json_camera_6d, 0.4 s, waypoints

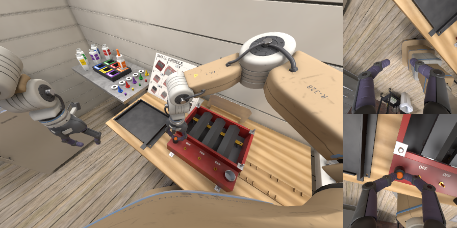R 22 117 569, 0 64 77, 93 28 -23, 14, tips 0 -15 144, 0 16 145. L -314 110 434, 0 64 77, 99 -11 10, 45, tips 0 31 146, 0 -30 147. Base. Camera 1456, 0 -64 -77
{"right": {"position": [0.022, 0.117, 0.569], "rotation": [0.362, -0.720, 0.592, 0.932, 0.277, -0.233], "gripper": 0.014, "thumb": [0.000, -0.015, 0.144], "index": [0.000, 0.016, 0.145]}, "left": {"position": [-0.314, 0.110, 0.434], "rotation": [-0.147, -0.764, 0.629, 0.989, -0.111, 0.096], "gripper": 0.045, "thumb": [0.000, 0.031, 0.146], "index": [0.000, -0.030, 0.147]}, "base": [0.000, 0.000, 0.000]}

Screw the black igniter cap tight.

{"right": {"position": [0.021, 0.120, 0.570], "rotation": [0.954, -0.230, 0.193, 0.300, 0.735, -0.608], "gripper": 0.000, "thumb": [0.000, -0.001, 0.138], "index": [0.000, -0.008, 0.134]}, "left": {"position": [-0.315, 0.110, 0.434], "rotation": [-0.147, -0.764, 0.629, 0.989, -0.111, 0.097], "gripper": 0.045, "thumb": [0.000, 0.031, 0.146], "index": [0.000, -0.031, 0.147]}, "base": [0.000, 0.000, 0.000]}
